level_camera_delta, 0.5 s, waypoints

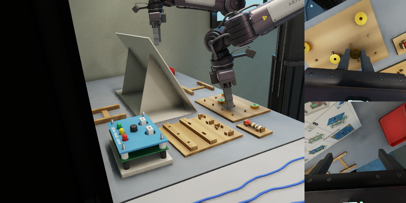R 15 111 1054, 0 100 0, 10 0 99, 110. L 230 291 696, 18 98 -2, -14 0 -99, 25. Base. Camera 322, -3 36 93, 100 9 0

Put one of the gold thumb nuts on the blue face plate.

R500500500 L455456468498450518475 B500500500
